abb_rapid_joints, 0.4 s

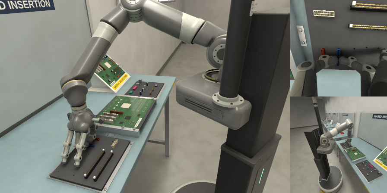R joints -27 60 42 97 -68 53 -43, 368 479 25, 0 0 -100, -56 83 0, 2, tips 0 -14 158, 30 121 160, 0 11 160, -30 121 160. Torso joints 859. Base. Camera -322 658 575, 72 -53 -45, -61 -79 -6
MoveAbsJ [-26.6,60.4,41.9,96.7,-68.5,53.2,-43.1], vmax, fine, tool0;
g_MoveTo 1.7;
Set_thumb [0.0,-14.2,158.0];
Set_index [30.3,120.9,160.0];
Set_middle [0.0,10.8,159.8];
Set_ring [-30.3,120.7,160.1];
Set_torso [859.3];
Set_base [0.0,0.0,0.0];

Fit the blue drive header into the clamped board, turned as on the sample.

MoveAbsJ [-24.3,58.0,44.1,98.7,-68.3,54.8,-42.6], vmax, fine, tool0;
g_MoveTo 0.0;
Set_thumb [0.0,-9.4,154.9];
Set_index [30.3,121.1,159.8];
Set_middle [0.0,3.7,155.7];
Set_ring [-30.3,121.1,159.8];
Set_base [-0.3,0.0,0.0];
